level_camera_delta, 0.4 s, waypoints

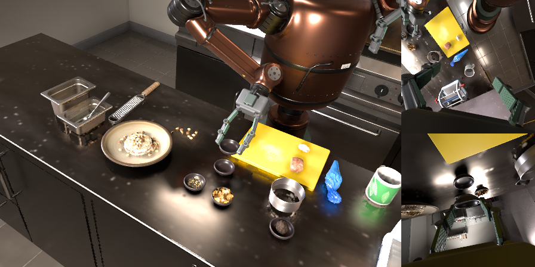R 158 729 850, -44 60 -66, 83 0 -56, 67. L 569 387 883, 0 100 0, 97 0 23, 138. Camera 835, 5 63 77, 100 -8 0

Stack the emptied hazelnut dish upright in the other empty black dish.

R497511495500500500488 L500500500
